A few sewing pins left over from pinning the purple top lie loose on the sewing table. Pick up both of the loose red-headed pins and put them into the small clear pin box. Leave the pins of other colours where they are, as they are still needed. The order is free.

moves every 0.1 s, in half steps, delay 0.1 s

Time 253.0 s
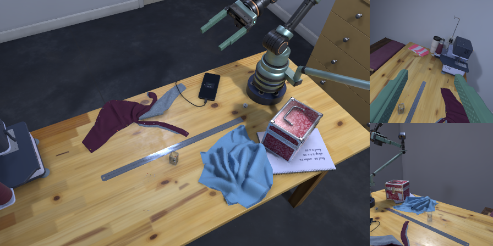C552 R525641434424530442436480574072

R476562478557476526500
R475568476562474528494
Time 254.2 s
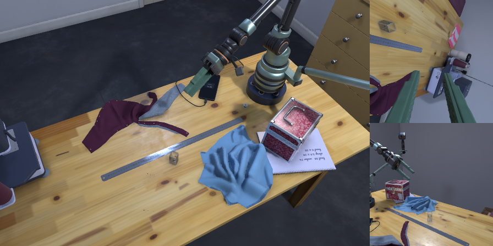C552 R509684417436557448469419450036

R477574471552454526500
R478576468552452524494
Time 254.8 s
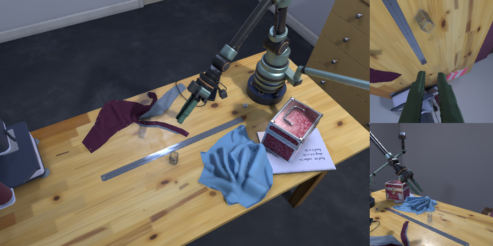C552 R501708407445569453526461412018

R482574471545448520500
R483568475538452519500
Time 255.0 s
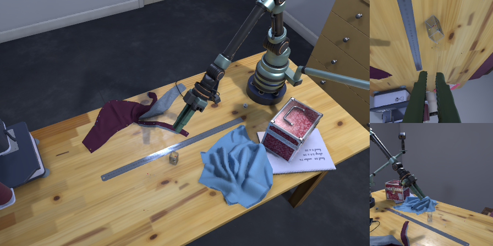C552 R499716404448573455545479413013

R488552479529464515500
R494532487520476508500
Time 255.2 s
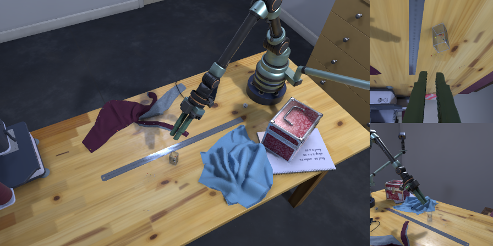C552 R498723401451575457560493420013

R497516495509488505500
hold
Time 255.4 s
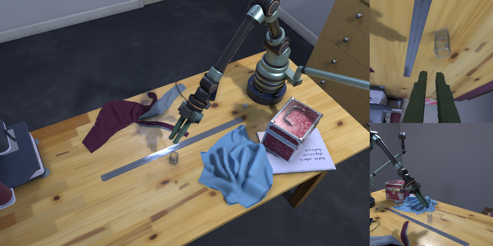C552 R497726400452577458566499425013

hold
R500498500500500500500
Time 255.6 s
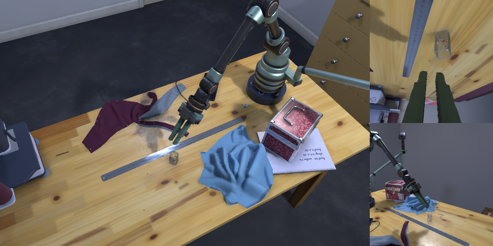C552 R497727400452576457566500425013

hold
R496500497500500500503
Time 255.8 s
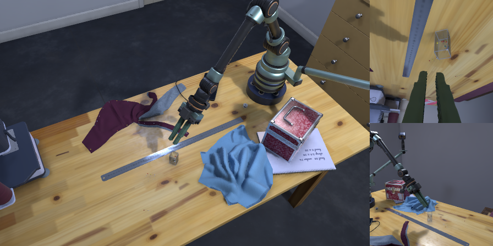C552 R497726400452577457566500425013

R486504489
R472510478498502501497
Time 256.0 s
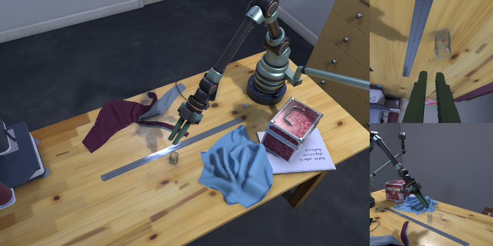C552 R496726400452576457566500425013

R450518460494504501500
R432526446492506502493
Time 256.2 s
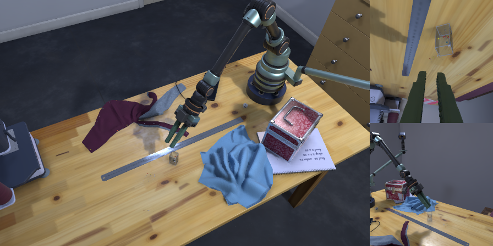C552 R493728396451576457566499425016

R426534443493506503500
R429544445491506504500
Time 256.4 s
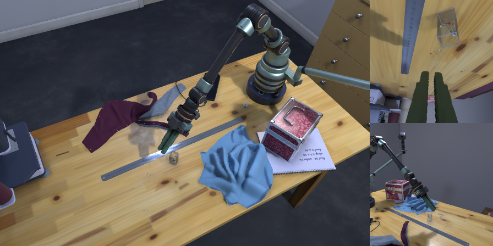C552 R485731390450575456564498423008

R442556453493504503500
R456562464495504503500
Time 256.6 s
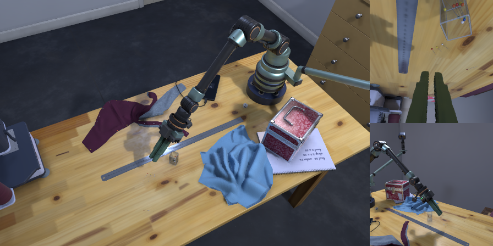C552 R478736384448573455563496422008

R468562475496502502500
R479556484496502502500
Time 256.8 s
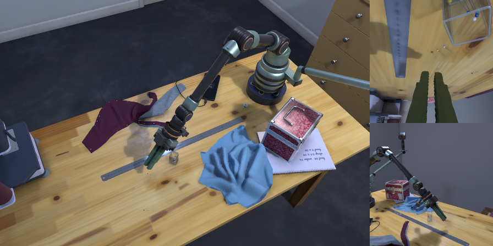C552 R474742381448572454562495422008

R489542490
R493526495
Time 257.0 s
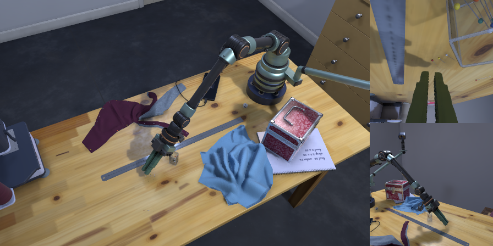C552 R472748379447571454561495421008

hold
R499502498
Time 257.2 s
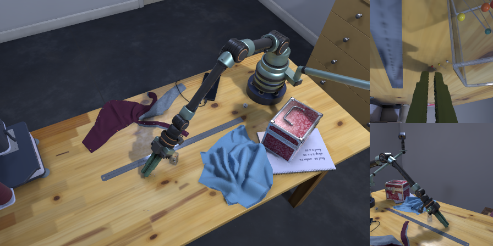C552 R471750379447571454561494421008

hold
hold
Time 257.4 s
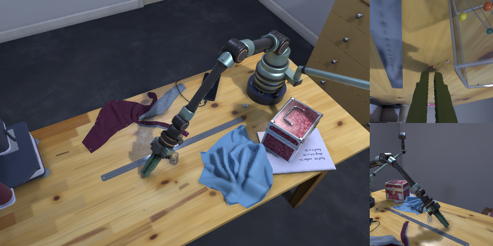C552 R471750379447571454561494421008

hold
R504504503
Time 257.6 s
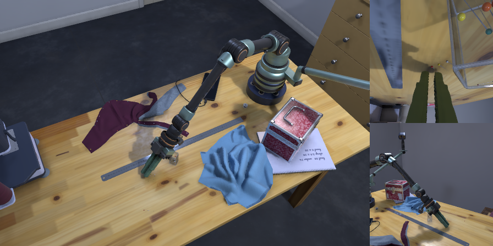C552 R471750379447571454561494421008

R506506504
R505508502
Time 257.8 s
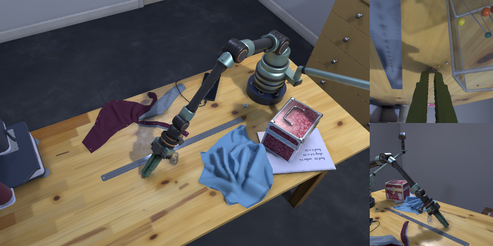C552 R472751379447571454561494421008

R502510499
R500512500
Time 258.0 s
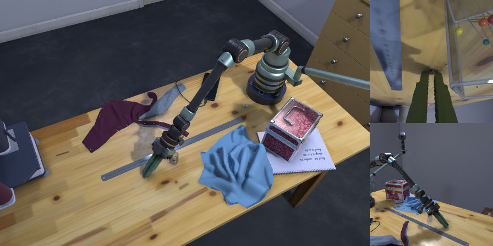C552 R472751379447571453561494421008

R500500500
hold
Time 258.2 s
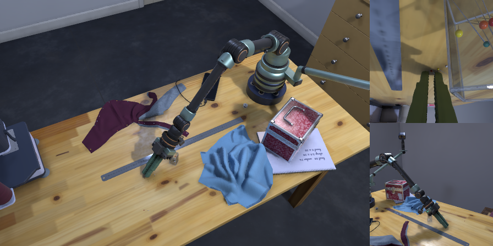C552 R472751379447571453561494421008

hold
hold
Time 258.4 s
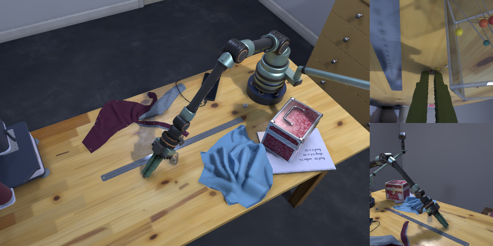C552 R472751379447571454561494421008

hold
hold
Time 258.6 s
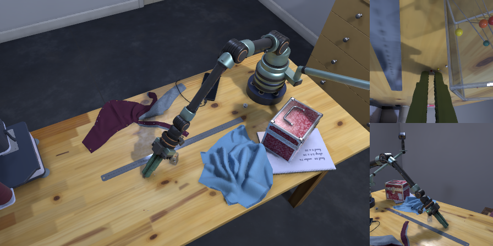C552 R472751379447571454561494421008

R501498502507490505500
R504498505512482512500
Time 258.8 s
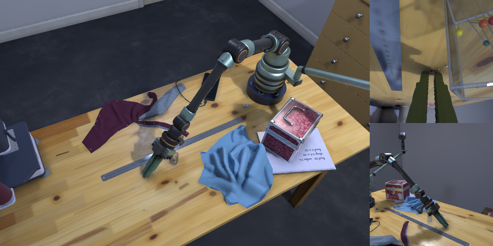C552 R472751379447571454562495422008

R504498505515480513500
R504500503514482511500
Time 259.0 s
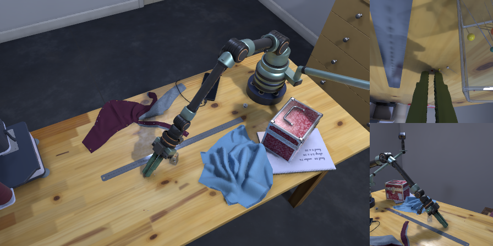C552 R473751380447571453568502426008

R500500500508488507500
R500502500
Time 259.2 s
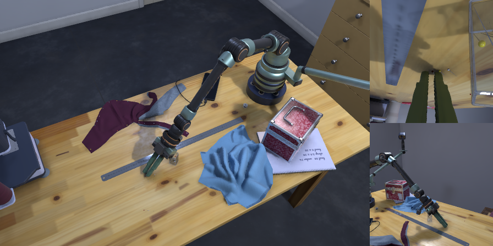C552 R473751380447571454572508431008

R500504500
hold
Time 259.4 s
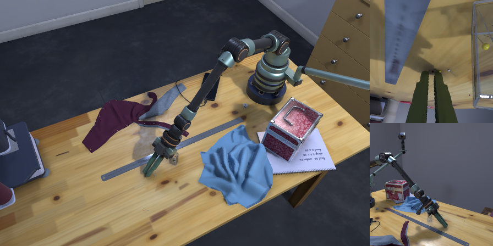C552 R473751380447571453572509431008

hold
R503500501
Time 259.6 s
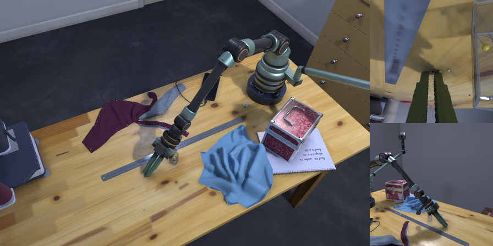C552 R473751380447571453572509431008

hold
hold
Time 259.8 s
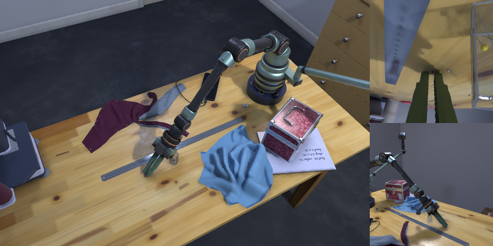C552 R473751380447571453572509431008

R501502502
hold
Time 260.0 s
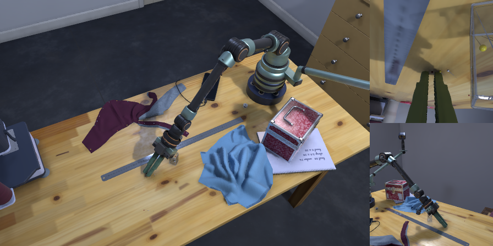C552 R473751380447571453572509431008

hold
R500502500500500500497
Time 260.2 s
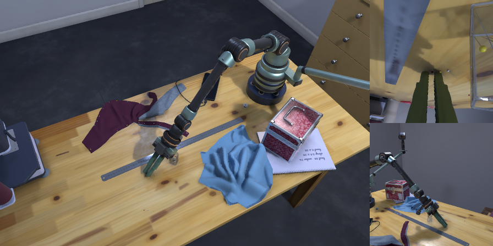C552 R473751380447571453572509431008

hold
hold
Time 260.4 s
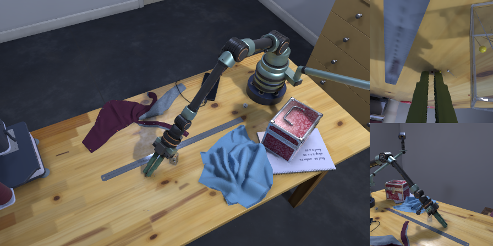C552 R473751380447570453572509431007

hold
hold
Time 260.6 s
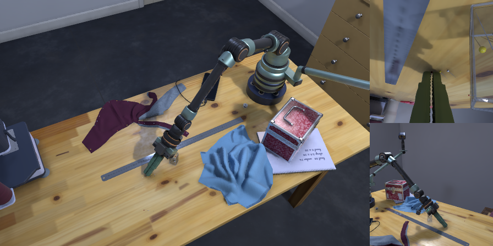C552 R473751380447570453572509431003

hold
R500486500504496503500
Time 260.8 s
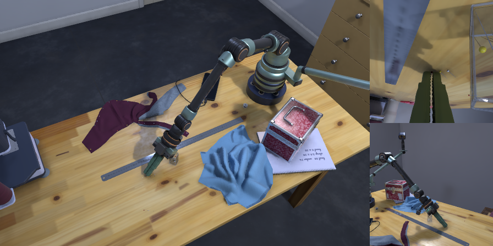C552 R473751380447570453572509431003

R500468500506490508500
R500446496516476519500
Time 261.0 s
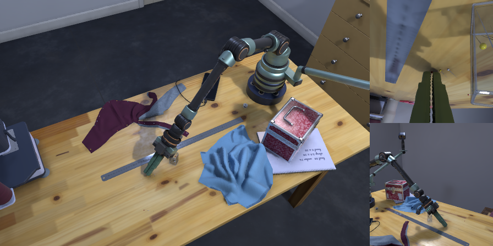C552 R473749380447570453573511433003

R503438492525462528500
R507448488533452535500
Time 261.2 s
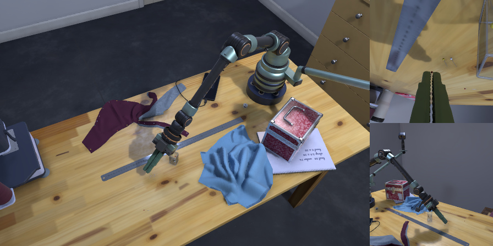C552 R473744380446569452579521442003

R508468485539446539500
R507480483540444541500
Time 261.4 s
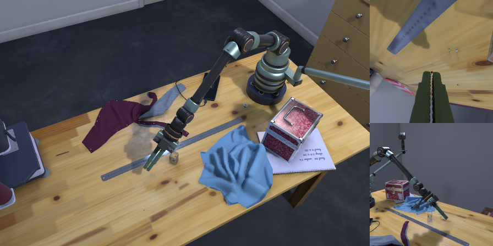C552 R474739378445568451583539460003

R507486483542444542500
R508490485542444542500
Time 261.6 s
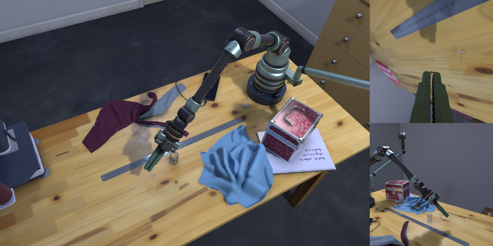C552 R475737377445567450582556485003

R508492485542444542500
R508494485541446543500
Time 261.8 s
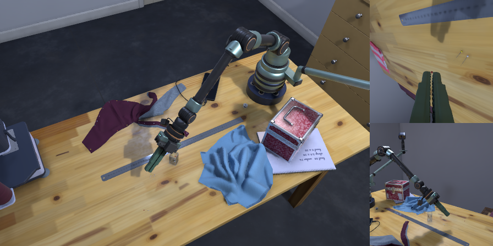C552 R476736375445566449573568510003

R508496485541446543500
R508498485541446544500
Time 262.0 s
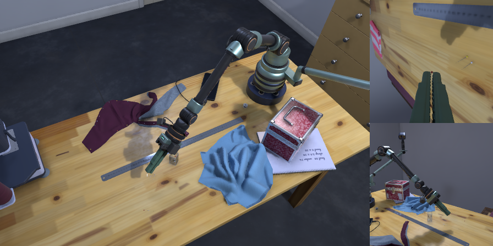C552 R477735374445565448557575533003

R508500485541446544500
R508502485541446544500
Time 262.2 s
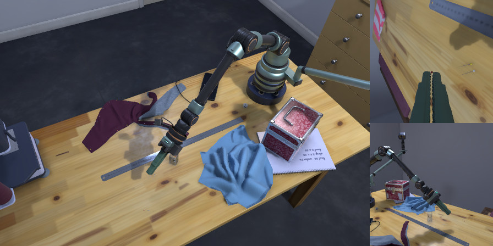C552 R478735372445564446536576554003

R507504483542446546500
R507508481542448546500
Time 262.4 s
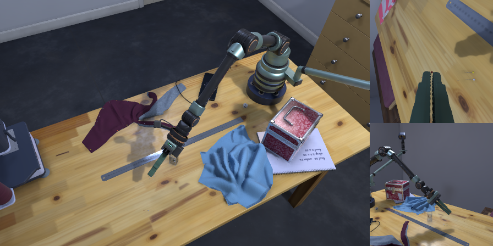C552 R479735370445563445511571570003

R507512479542448546500
R508518476540448547500
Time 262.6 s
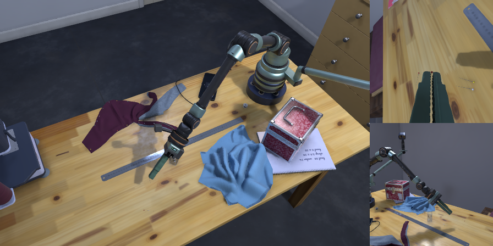C552 R479737368445562444486559579003

R507524472539448548500
R507526472535454545500
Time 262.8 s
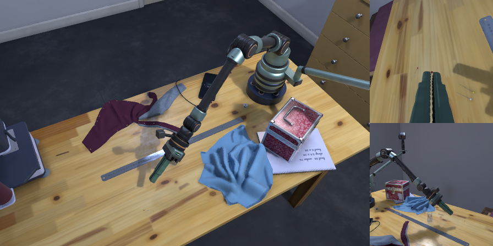C552 R480739366445560442462543582003

R508522476530460539500
R506516484523472529500
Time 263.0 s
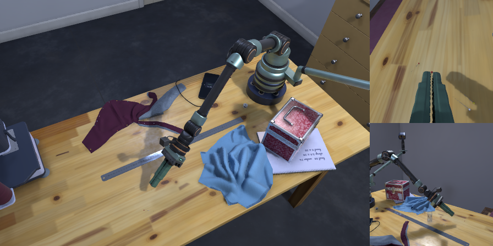C552 R481741363445559441443525578003

R504510489513482518500
R501504493506492508500
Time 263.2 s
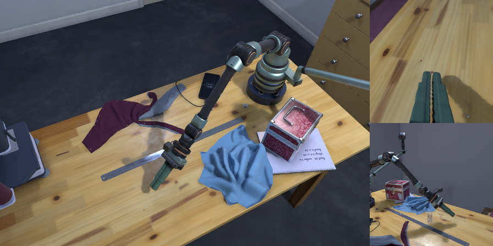C552 R481743361445558440434514574003

R501500497
hold
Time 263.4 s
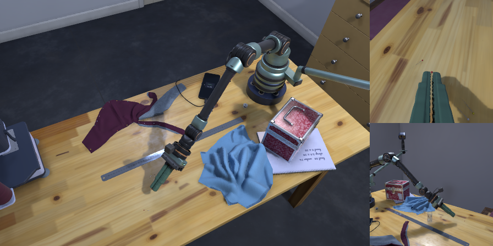C552 R481743361445557439432511573003

hold
R495502485497500504500
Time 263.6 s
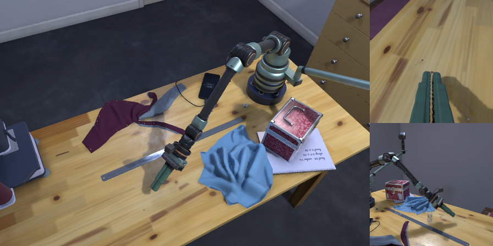C552 R481743361445557440432512573003

R490504469493498508500
R484508452487496511500
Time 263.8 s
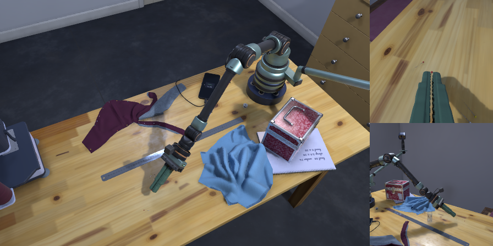C552 R481743359444556438432512572003

R478508440485496514500
R480508445486496513500
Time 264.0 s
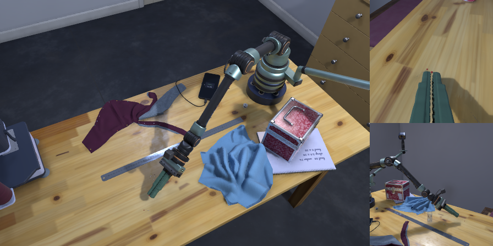C552 R479744353443550435430512571003

R485506460489498510500
R491506478
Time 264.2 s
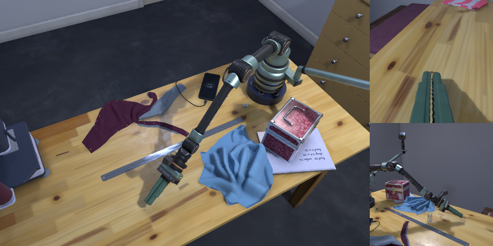C552 R477745348442545432429512569003

R498508492
R508510507498500501500
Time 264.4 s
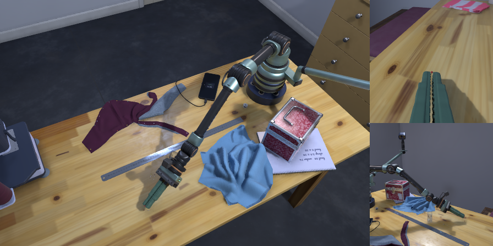C552 R476746346441543431429513569003

R516512519
R514508520502500499500
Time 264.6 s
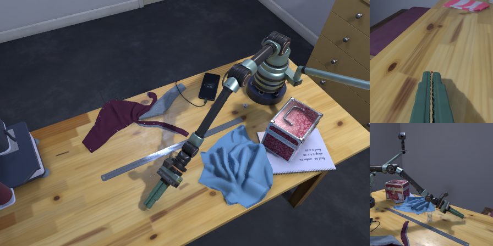C552 R477747347441542431429513569003

R506502517505502496500
R498500519509502491500
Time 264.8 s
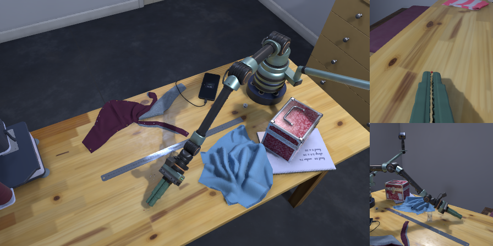C552 R478747349441543431429513569003

R496500524513502489500
R500500527514502489500
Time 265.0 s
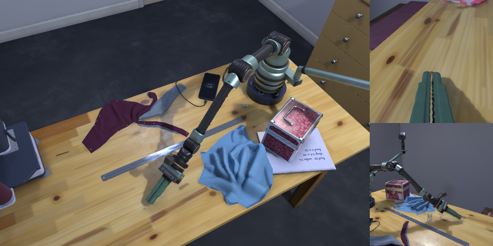C552 R478747351442547434430513570003

R501500526514502487500
R503498525512502488500
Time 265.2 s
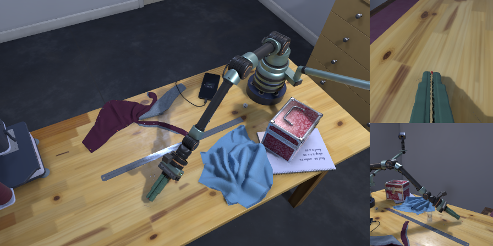C552 R478747354444553437431512571003

R506500526511502490500
R510500526509502491500
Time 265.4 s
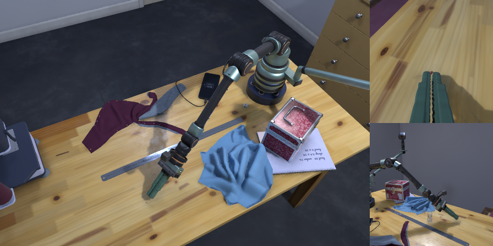C552 R479747357445558440432511573003

R513500523509502491500
R515500522513500489500
